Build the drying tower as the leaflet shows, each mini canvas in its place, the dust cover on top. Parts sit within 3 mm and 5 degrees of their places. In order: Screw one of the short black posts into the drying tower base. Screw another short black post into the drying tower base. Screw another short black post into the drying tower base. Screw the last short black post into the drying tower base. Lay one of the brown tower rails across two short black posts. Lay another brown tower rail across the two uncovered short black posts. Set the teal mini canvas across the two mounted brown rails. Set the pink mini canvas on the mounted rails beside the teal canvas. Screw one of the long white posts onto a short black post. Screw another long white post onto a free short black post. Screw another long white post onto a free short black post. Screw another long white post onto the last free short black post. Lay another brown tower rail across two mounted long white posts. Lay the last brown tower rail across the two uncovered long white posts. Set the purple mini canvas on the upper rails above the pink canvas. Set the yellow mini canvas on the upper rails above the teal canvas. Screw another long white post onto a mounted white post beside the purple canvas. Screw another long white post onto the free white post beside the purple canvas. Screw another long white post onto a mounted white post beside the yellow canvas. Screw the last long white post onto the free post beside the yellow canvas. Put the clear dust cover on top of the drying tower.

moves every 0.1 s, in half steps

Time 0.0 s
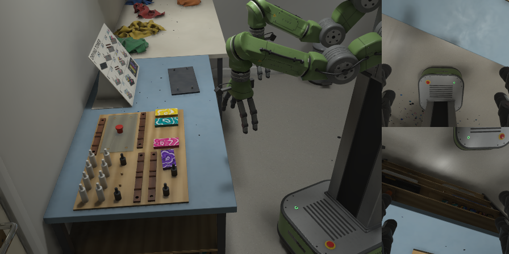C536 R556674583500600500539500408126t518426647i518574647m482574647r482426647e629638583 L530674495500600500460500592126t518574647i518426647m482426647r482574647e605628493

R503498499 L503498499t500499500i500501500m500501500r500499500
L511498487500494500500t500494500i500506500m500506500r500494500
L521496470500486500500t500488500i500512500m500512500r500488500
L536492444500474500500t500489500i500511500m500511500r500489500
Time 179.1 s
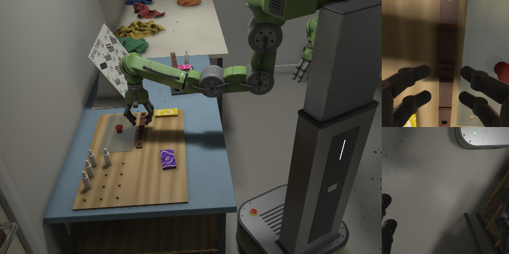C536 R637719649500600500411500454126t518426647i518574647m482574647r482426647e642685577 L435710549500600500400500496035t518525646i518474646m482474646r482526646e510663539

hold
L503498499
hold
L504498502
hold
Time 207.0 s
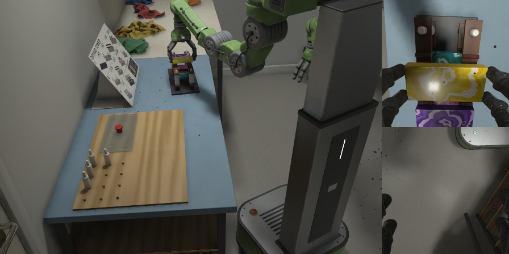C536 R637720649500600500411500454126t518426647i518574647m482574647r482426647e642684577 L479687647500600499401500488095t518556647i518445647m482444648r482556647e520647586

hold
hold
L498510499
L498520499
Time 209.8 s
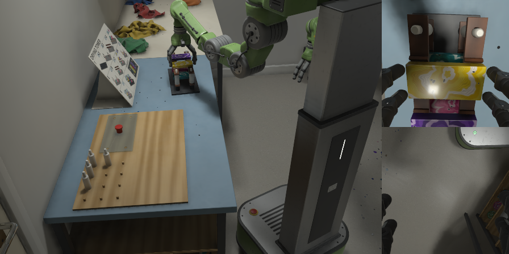C536 R637719649500600500411500454126t518426647i518574647m482574647r482426647e642684577 L479692647500600500401500488101t518559647i518442647m482442648r482558647e520650585

L501470498t500506500i500494500m500494500r500506500
L501478498
Li500496499m500497499
hold
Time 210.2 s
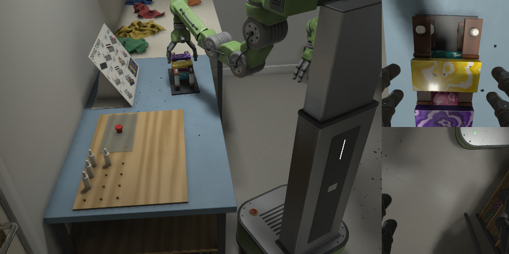C536 R637719649500600500411500454126t518426647i518574647m482574647r482426647e642684577 L479688647500600500401500488113t518565647i518436647m482436647r482564647e519648586

Lm500499499
L500496496t501495499i500503500m500501499r500499499
Re499502502 L495482487500498500500t501490499i500509500m500507500r500493499e499478493
L489470472500496500500t500489499i500513500m500512500r500489499
L474472439503490499500t500492500i500513500m500513500r500488500
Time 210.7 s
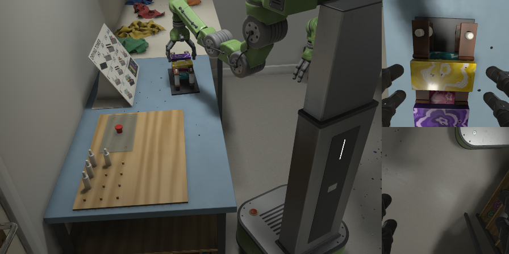C536 R637719649500600500411500454126t518426647i518574647m482574647r482426647e642684577 L477685645500600500401500487096t519555646i518443646m482442647r482557646e519644584

L462486404504482500500t500495500i500513500m500512500r500487500
L451498381508476502500t500496500i500513500m500512500r500487500
L445506369508470502500t500495500i500513500m500512500r500487500
L444510367508466502500t500493500i500512500m500512500r500488500
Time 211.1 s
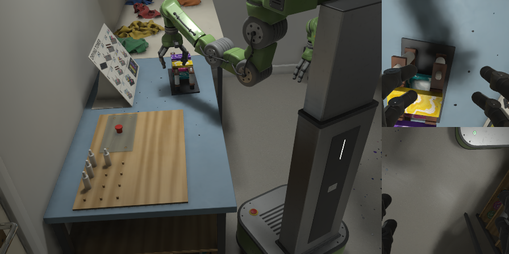C536 R637719649500600500411500454126t518426647i518574647m482574647r482426647e642685577 L468684623499600505404500471074t519549646i518459646m482458646r482542646e519649569

L443510369507464503500t500492500i500512500m500512500r500488500
L445512369509460504500t500491500i500511500m500512500r500488500
L446512368508458506500t500490500i500505500m500505500r500495500
L446512368508456506500t500488500i500504500m500505500r500496500
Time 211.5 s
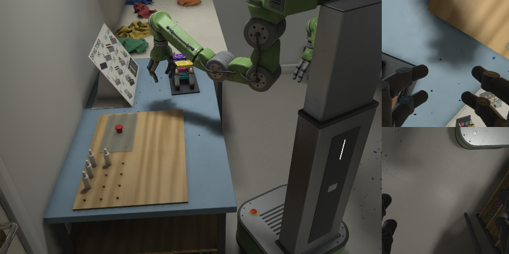C536 R637719649500600500411500454126t518426647i518574647m482574647r482426647e642685577 L456686596493599511416500446050t519538646i518472646m482470647r482529646e520657554

L445512369507456508500t500492500i500501500m500501500r500499500
L445512369507454508500t500495499i500512498m500512498r500488498
L445512369506454510500t500499500i500501500m500502500r500499500
L445510369506454512500t500497499i500504499m500504499r500497499
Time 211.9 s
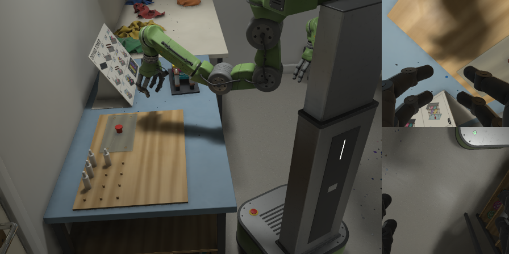C536 R637719649500600500411500454126t518426647i518574647m482574647r482426647e642685577 L446688573486598514434501425036t519529646i518478646m482476646r482523646e519664543

L447510370506454512500t500488497i500511496m500512496r500488496
L447510370506456512500t500500501i500497501m500498501r500502501
L447512370504456511500t500501502i500493502m500494502r500506502
L446512372501458512500t500504502
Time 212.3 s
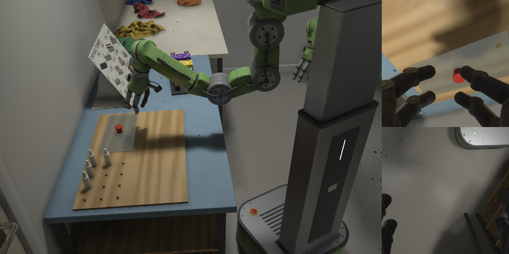C536 R637719649500600500411500454126t518426647i518574647m482574647r482426647e642685577 L432691543473596511465501406032t519526646i518478646m482478646r482522646e516669534

L448510373501460512500
L446508372501462512500
L446510372501466512500
L448510377499470511500
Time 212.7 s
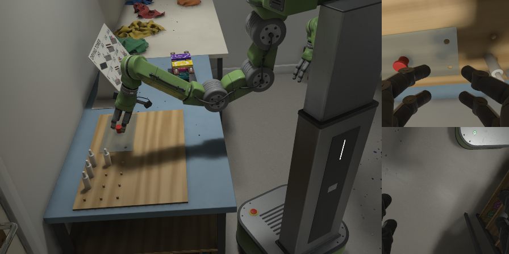C536 R637719649500600500411500454126t518426647i518574647m482574647r482426647e642685577 L421693516464593504491501400037t519526647i518474647m482474647r482526647e510671525

L453508384498474508500
L462506408497482505500
L473504436497488505500
L486500469
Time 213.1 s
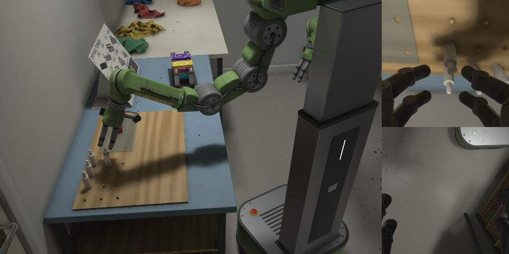C536 R637719649500600500411500454126t518426647i518574647m482574647r482426647e642685577 L412695497460592498505500400037t519526647i518474647m482474647r482526647e504669518

hold
hold
L504498502
L502500501
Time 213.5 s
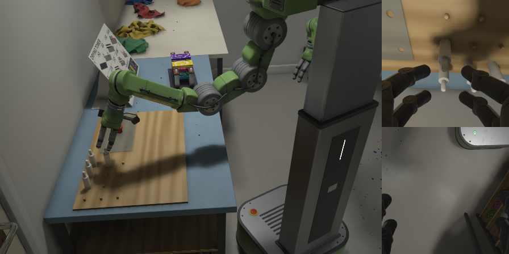C536 R637719649500600500411500454126t518426647i518574647m482574647r482426647e642685577 L411695496460591497506500400037t519527647i518474647m482474647r482526647e504669518

L497514501
L492530503
L488546503
L483552503
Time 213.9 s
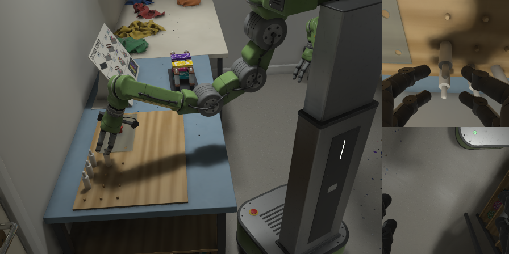C536 R637719649500600500411500454126t518426647i518574647m482574647r482426647e642685577 L409701496460591497505500400037t519527647i518474647m482474647r482526647e504670518

L482550500
L486538498
L494520499
hold
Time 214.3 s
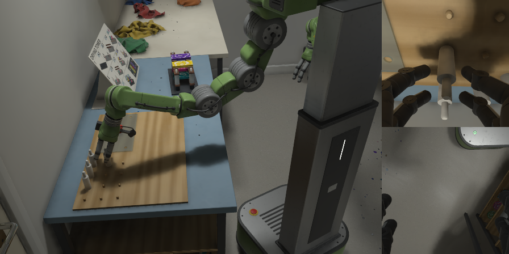C536 R637719649500600500411500454126t518426647i518574647m482574647r482426647e642685577 L406710496460592498506500400037t519527647i518474647m482474647r482526647e503671518

hold
hold
hold
hold
L503496499
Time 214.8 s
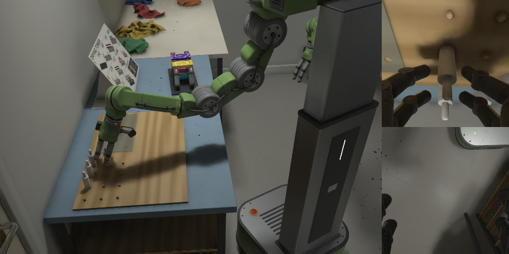C536 R637719649500600500411500454126t518426647i518574647m482574647r482426647e642685577 L406709496460591497505500400037t519527647i518474647m482474647r482526647e503671518

hold
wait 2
Lt500494500i500506500m500506500r500494500
Lt500488500i500511500m500512500r500489500
Lt500491500i500509500m500509500r500491500
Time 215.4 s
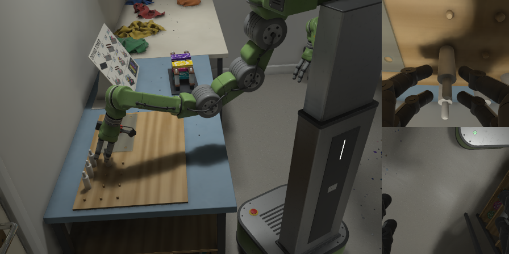C536 R637719649500600500411500454126t518426647i518574647m482574647r482426647e642685577 L406709496460591497505500400031t519523647i518476647m482477647r482523647e503671518

Lt500496498i500507498m500507498r500493498
Lt500492497i500512496m500511496r500489496
Lt500490496i500515494m500513494r500487495
hold
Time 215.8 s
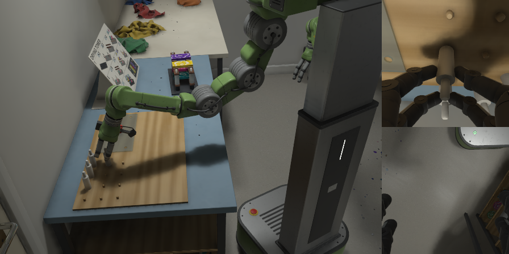C536 R637719649500600500411500454126t518426647i518574647m482574647r482426647e642685577 L406709496460591497505500400017t519516646i518483646m482492643r482509643e503671518

Lt500489497i500515495m500506498r500493498
Lt500489496m500505499
Lr500495498
Li500516494
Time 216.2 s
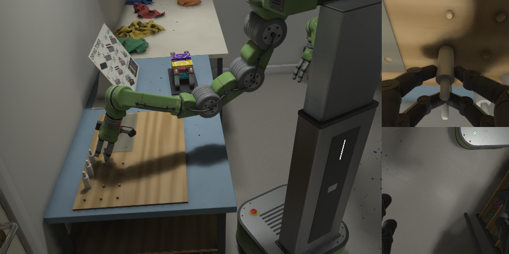C536 R637719649500600500411500454126t518426647i518574647m482574647r482426647e642685577 L406709496460591497505500400017t519516646i518483646m482494643r482506643e503671518

L502488501i500517493m500506497r500494497
L502470501
L507452512
L514446536500502500500
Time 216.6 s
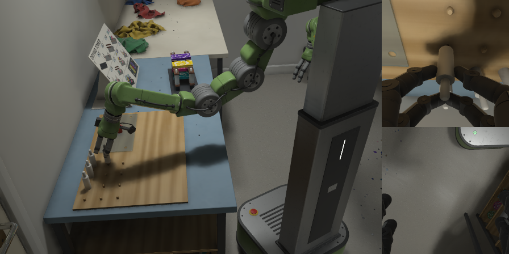C536 R637719649500600500411500454126t518426647i518574647m482574647r482426647e642685577 L406706496459591497505500400017t519516646i518483646m482494643r482506643e503670519

L525450568500508500500
L534462601500512500500
L540472619501514498500
L543478627501516498500
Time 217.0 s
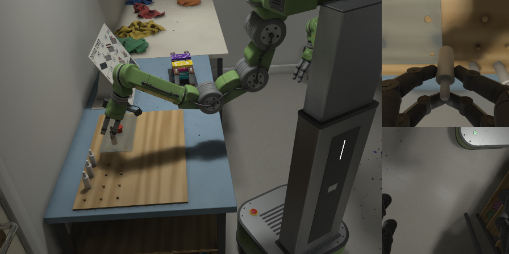C536 R637719649500600500411500454126t518426647i518574647m482574647r482426647e642685577 L413696515459591500499499400017t519516646i518483646m482494643r482506643e507672526

L543480627501518498500
L543482627503518499500
L543482627503520499500
L543482627500522500500
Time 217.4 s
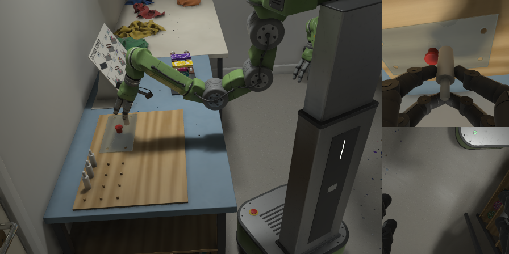C536 R637719649500600500411500454126t518426647i518574647m482574647r482426647e642685577 L420693538460591505488500401017t519516646i518483646m482494643r482506643e513674535

L543480627500524500500
L543480627501524498500
L542480625503524499500
L542480625503524499500
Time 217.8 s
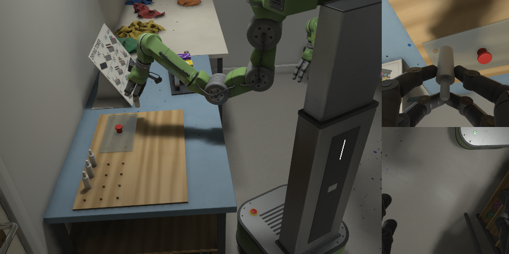C536 R637719649500600500411500454126t518426647i518574647m482574647r482426647e642685577 L430689568461591512470499405017t519516646i518483646m482494643r482506643e516673544

L542482625500524500500
L541480626500526500500
L542480625502526501500
L542480625503526499500
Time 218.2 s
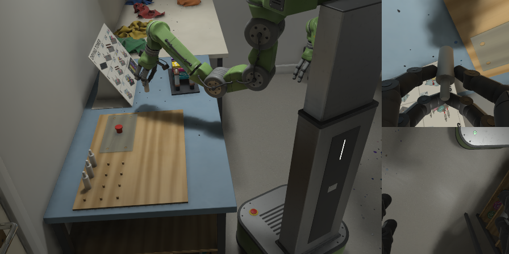C536 R637719649500600500411500454126t518426647i518574647m482574647r482426647e642685577 L438685594464591518454499411017t519516646i518483646m482494643r482506643e517671553

L542480625503526499500
L542478625502526501500
L542480625500524500500
L542480625500524500500
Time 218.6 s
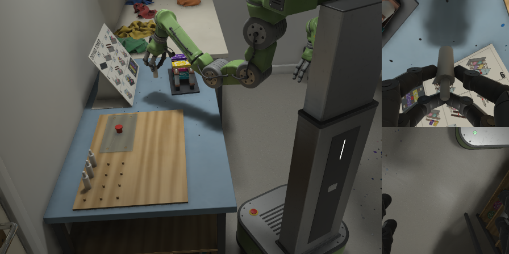C536 R637719649500600500411500454126t518426647i518574647m482574647r482426647e642685577 L447681621468592524439499421017t519516646i518483646m482494643r482506643e516667565

L542480625502522501500
L542480625502522501500
L542480625503522499500
L540478624503520499500
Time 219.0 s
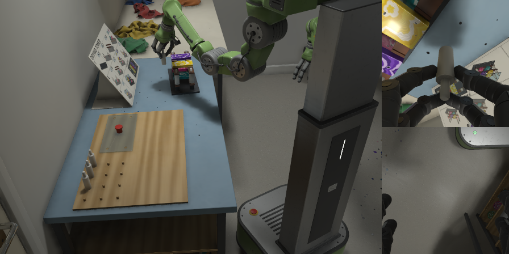C536 R637719649500600500411500454126t518426647i518574647m482574647r482426647e642685577 L455678647472592529427499432017t519516646i518483646m482494643r482506643e516659578

L540480625502518501500
L540480625502518501500
L540484621502516501500
L538490611502512501500
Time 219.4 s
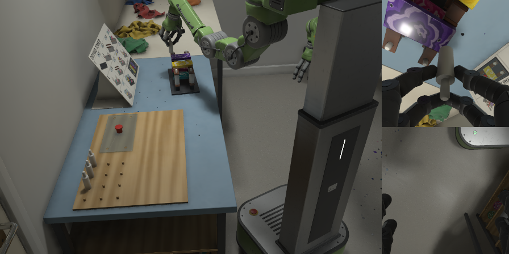C536 R637719649500600500411500454126t518426647i518574647m482574647r482426647e642685577 L464674673476592531419499441017t519516646i518483646m482494643r482506643e516648593

L531506588504508502500
L518522555504506500500
L508526526
hold
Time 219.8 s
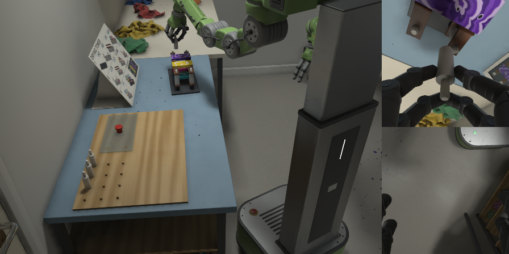C536 R637720649500600500411500454126t518426647i518574647m482574647r482426647e642685577 L469678687478592533416500445017t519516646i518483646m482494643r482506643e518641601

L497502496502500501500
L498500495
hold
hold
hold
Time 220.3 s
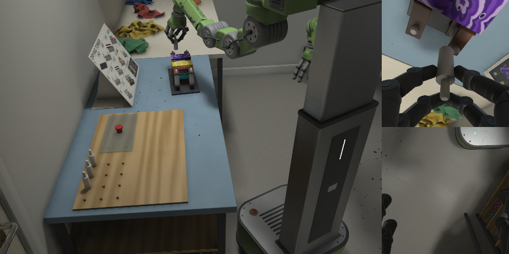C536 R637720649500600500411500454126t518426647i518574647m482574647r482426647e642685577 L468678687477591534416500445017t519516646i518483646m482494643r482506643e518642600

L497498496
hold
L500498496
hold
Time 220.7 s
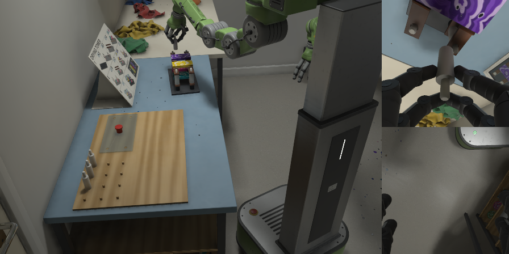C536 R637719649500600500411500454126t518426647i518574647m482574647r482426647e642685577 L468678687478591534416500445017t519516646i518483646m482494643r482506643e518642600

hold
hold
L495498496
L491500496
L489500495
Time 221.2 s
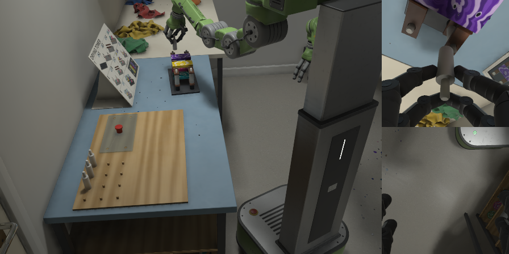C536 R637720649500600500411500454126t518426647i518574647m482574647r482426647e642685577 L467678687477591534416500445017t519516646i518483646m482494643r482506643e517642600

L489500495
L489500495
L491502496503502499500
L494504495
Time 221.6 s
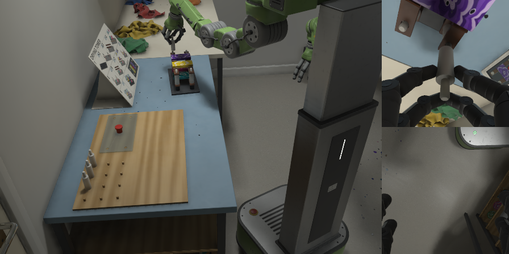C536 R637720649500600500411500454126t518426647i518574647m482574647r482426647e642685577 L464679686478591535416501446017t519516646i518483646m482494643r482506643e516641600

L495508496
L497510496
L499510497
L502510496
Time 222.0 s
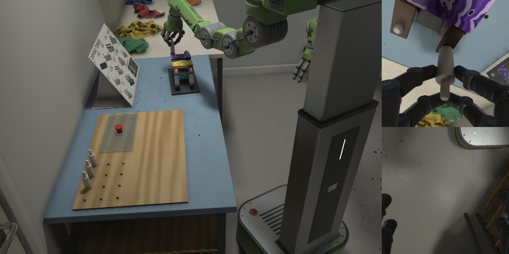C536 R637720649500600500411500454126t518426647i518574647m482574647r482426647e642685577 L464681686478591535416501446017t519516646i518483646m482494643r482506643e515642599

L502510496
L502510496
L501510498
hold
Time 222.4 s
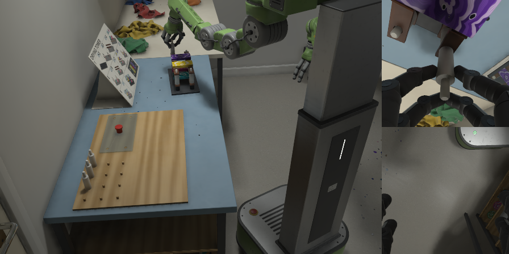C536 R637719649500600500411500454126t518426647i518574647m482574647r482426647e642685577 L464684686478591535416501446017t519516646i518483646m482494643r482506643e516644599

hold
hold
L502498496
hold
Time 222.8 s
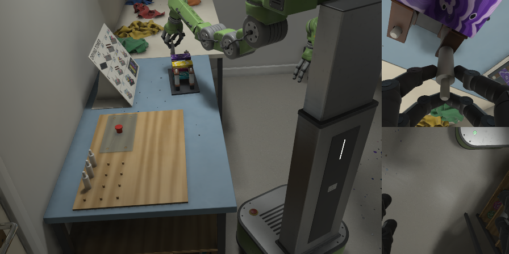C536 R637720649500600500411500454126t518426647i518574647m482574647r482426647e642685577 L464684686478591535416501446017t519516646i518483646m482494643r482506643e516644599

Lt500494498i500508497m500503499r500497499
L501496498t500501500i500501500m500501500r500499500
L501494498i500499500m500499500r500501500
Lt500501500i500499500m500498500r500502500
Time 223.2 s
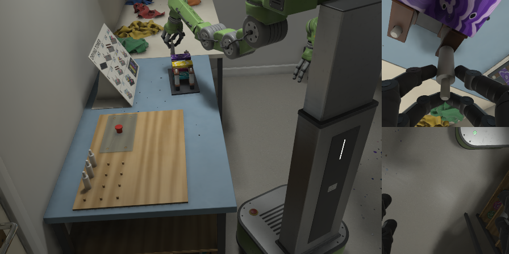C536 R637720649500600500411500454126t518426647i518574647m482574647r482426647e642685577 L464684686478591535416501446020t519518647i518482647m482493643r482508643e516644599

L502486496t500501500i500498500m500498500r500502500
L502470496t500503500i500498500m500497500r500503500
L498454490t500508500i500492500m500487502r500513502
L496448480501498498500i500493500m500485503r500515503
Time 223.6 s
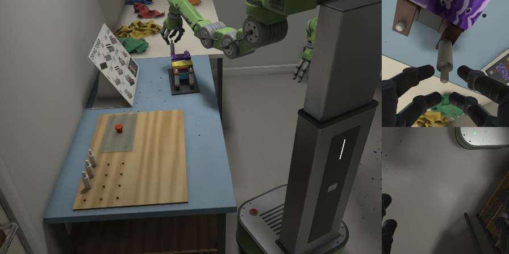C536 R637720649500600500411500454126t518426647i518574647m482574647r482426647e642685577 L463677685478591535416501446031t519524647i518477647m482485644r482515645e515642599

L486456456501494498500m500487502r500513502
L474474421500490500500m500492501
L465496392500488500500r500504501
L460508376498484499500
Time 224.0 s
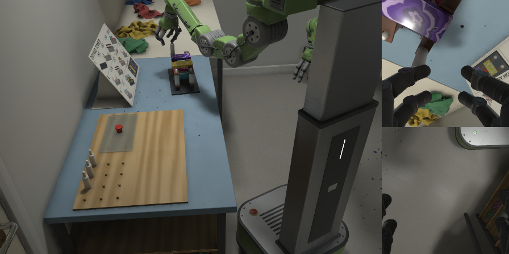C536 R637720649500600500411500454126t518426647i518574647m482574647r482426647e642685577 L458673669476591534420501440036t519526647i518474647m482475646r482525646e514648592

L456514370498480499500m500498501
L456516370498478499500
L456518370498478499500
L456516370497476501500
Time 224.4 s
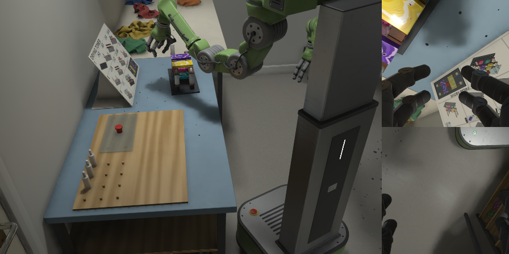C536 R637719649500600500411500454126t518426647i518574647m482574647r482426647e642685577 L448676642471591530430502429037t519526647i518474647m482473647r482526647e512658578

L456516370497474501500
L457516368498472499500
L457518368498472499500
L456518370498472499500
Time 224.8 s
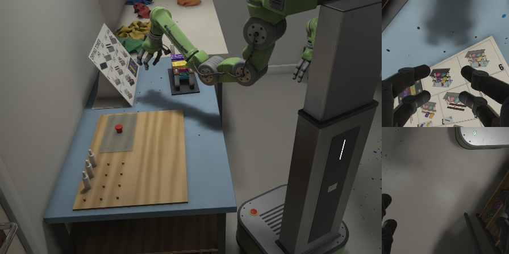C536 R637719649500600500411500454126t518426647i518574647m482574647r482426647e642685577 L439680616466591524445501417037t519526647i518474647m482473647r482526647e512665565

L456516370498470499500
L458516371498470499500
L458516371497470501500
L458516371497470501500
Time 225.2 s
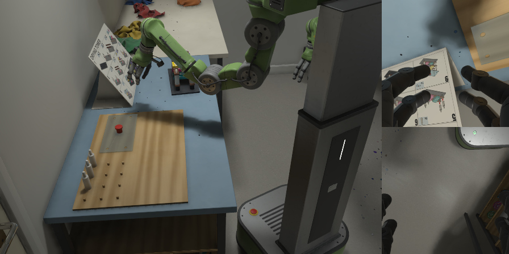C536 R637719649500600500411500454126t518426647i518574647m482574647r482426647e642685577 L431683592462591517461501408037t519526647i518474647m482473647r482526647e512669554

L457514373498470499500
L459514374498470499500
L457514373498470499500
L457514373499470502500
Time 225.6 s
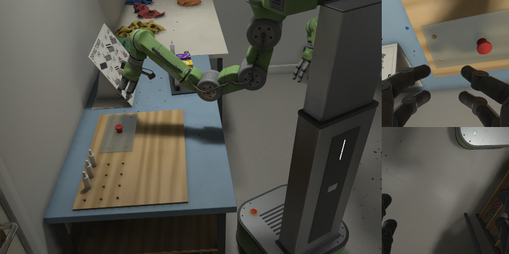C536 R637719649500600500411500454126t518426647i518574647m482574647r482426647e642685577 L420686563460592507484501401037t519526647i518474647m482473647r482526647e509671545

L457514373499472502500
L459514372497474501500
L459514372498474499500
L459514374499476502500
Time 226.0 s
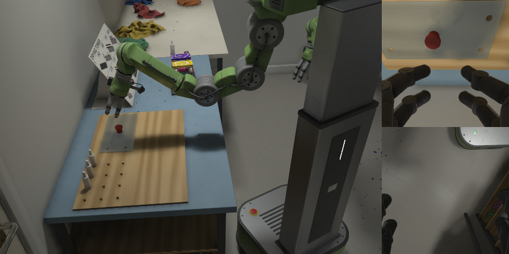C536 R637719649500600500411500454126t518426647i518574647m482574647r482426647e642685577 L411690536460592500502501400037t519526647i518474647m482473647r482526647e504670536

L457514373499476502500
L459514374499478502500
L460512376499480502500
L460512379497484501500
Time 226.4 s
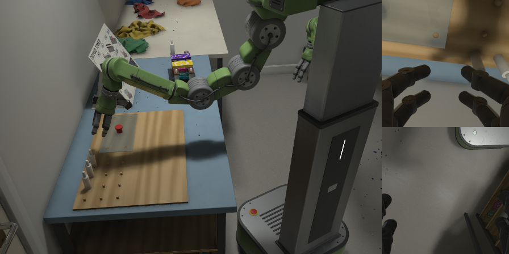C536 R637719649500600500411500454126t518426647i518574647m482574647r482426647e642685577 L402693510460592494517501402037t519526647i518474647m482473647r482526647e498667526

L467508398499488502500
L477506423499492502500
L487502454499494502500
L496498480
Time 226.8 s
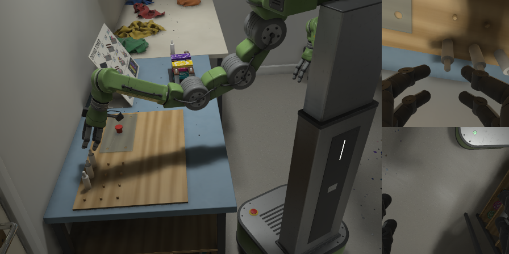C536 R637719649500600500411500454126t518426647i518574647m482574647r482426647e642685577 L397695496461592491523500403037t519526647i518474647m482473647r482526647e493663519

hold
L502498501
hold
L500508500t500497499i500504499m500504499r500496499
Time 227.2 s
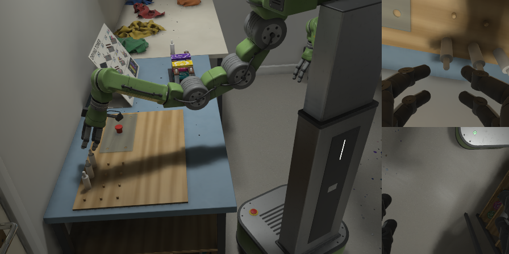C536 R637719649500600500411500454126t518426647i518574647m482574647r482426647e642685577 L397695496460591491523500403036t519526647i518474647m482473647r482526647e493662518

L498524499t500494499i500509498m500509498r500491498
L493540497t500498499i500502499m500503499r500497499
L487550494t500501501i500498501m500499501r500502501
L486552493r500504501
